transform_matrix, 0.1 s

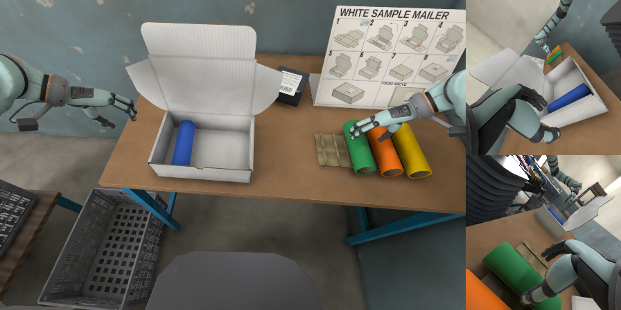R 491 -368 883, 0 9 -100, 5 100 9, 70, tips 12 -2 105, 18 80 105, 4 81 106. L 468 292 961, 8 -19 -98, -34 92 -21, 44, tips 13 -11 104, 18 -68 105, 3 -68 105. Base. Head 2 50. Camera 144 2 1335, 52 2 -85, 3 -100 0
right matrix: -0.999 0.050 0.004 0.491 0.050 0.995 0.086 -0.368 0.000 0.086 -0.996 0.883; gripper: 0.070; thumb: 0.012 -0.002 0.105; index: 0.018 0.080 0.105; middle: 0.004 0.081 0.106
left matrix: -0.936 -0.342 0.079 0.468 -0.351 0.916 -0.193 0.292 -0.007 -0.208 -0.978 0.961; gripper: 0.044; thumb: 0.013 -0.011 0.104; index: 0.018 -0.068 0.105; middle: 0.003 -0.068 0.105
base: 0.000 0.000 0.000
head: 0.030 0.870

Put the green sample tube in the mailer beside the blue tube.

right matrix: -0.999 0.050 0.004 0.491 0.050 0.995 0.086 -0.368 0.000 0.086 -0.996 0.872; gripper: 0.069; thumb: 0.012 -0.001 0.105; index: 0.017 0.078 0.105; middle: 0.004 0.079 0.106
left matrix: -0.936 -0.342 0.081 0.468 -0.351 0.916 -0.194 0.292 -0.008 -0.210 -0.978 0.961
